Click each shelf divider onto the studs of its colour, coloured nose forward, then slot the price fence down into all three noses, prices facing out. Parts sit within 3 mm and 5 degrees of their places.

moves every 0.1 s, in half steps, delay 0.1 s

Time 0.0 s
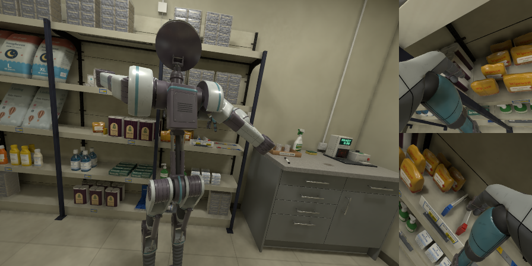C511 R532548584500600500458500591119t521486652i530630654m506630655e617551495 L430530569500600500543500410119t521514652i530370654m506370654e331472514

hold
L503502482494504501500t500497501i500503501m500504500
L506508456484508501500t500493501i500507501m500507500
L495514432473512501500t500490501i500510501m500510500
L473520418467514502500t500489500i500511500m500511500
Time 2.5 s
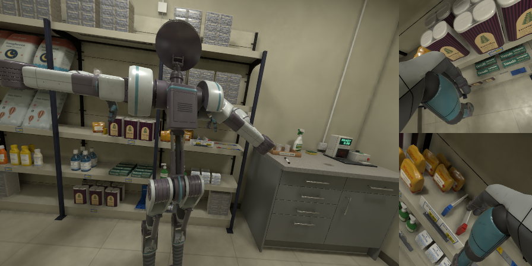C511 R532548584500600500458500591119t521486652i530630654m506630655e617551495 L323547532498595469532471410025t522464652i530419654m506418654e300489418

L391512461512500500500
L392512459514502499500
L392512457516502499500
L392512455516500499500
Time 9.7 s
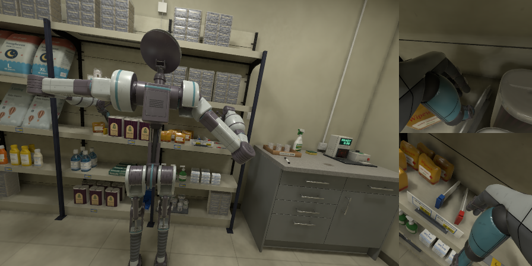C511 R541558587487599492475505597119t521486652i530630654m506630655e577563473 L273571619534593516561491421029t521467653i530418655m506417655e262498473

L505510527488450479500
L504504511491456482500
L502498502495466485500
L502498500496478489500
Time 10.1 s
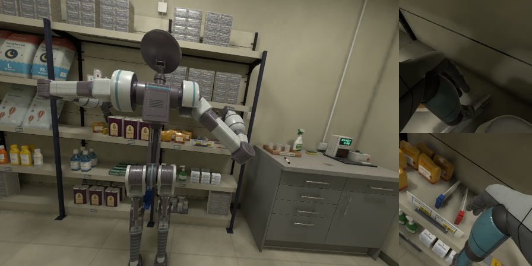C511 R541558587487599492475505597119t521486652i530630654m506630655e577563473 L274574625541589521581475447029t521467653i530418655m506417655e263502485

L500500500499488496500
hold
L500500500500500500500
hold
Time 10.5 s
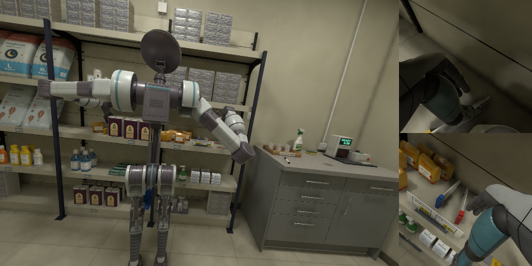C511 R542558587487599492475505597119t521486652i530630654m506630655e577563473 L274573625542587524584472453029t521467653i530418655m506417655e263502486

hold
hold
hold
Le502518498
Le503528496
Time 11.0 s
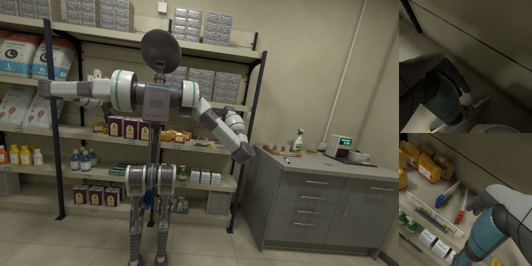C511 R542558587487599492475505597119t521486652i530630654m506630655e577563473 L274573625542587524584472453029t521467653i530418655m506417655e263502486

Le503528496
L500502500e503526496
Le504526499
Le505526497
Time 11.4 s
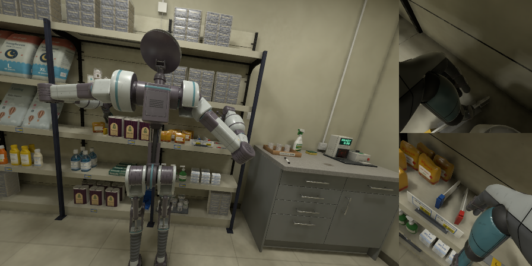C511 R541558587487599492475505597119t521486652i530630654m506630655e577563473 L274573625542587524584472453029t521467653i530418655m506417655e264507485

Le504526499
Le504528499
Le505528497
Le507528497
